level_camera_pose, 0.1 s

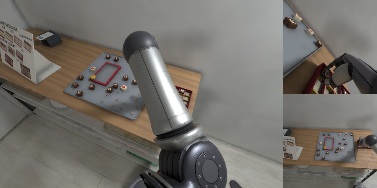R 139 592 538, 13 95 29, 39 -32 86, 16, tips 12 18 105, 13 57 106, 6 37 57, -8 35 51. Base. Head -46 52. Camera 1426, 0 78 62, 100 0 0
R535648385513595529539468586016t500500500i500500500m500500500r500500500 B500500500 E500500

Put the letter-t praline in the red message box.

R535646385513595529539468586021t500495500i500503500
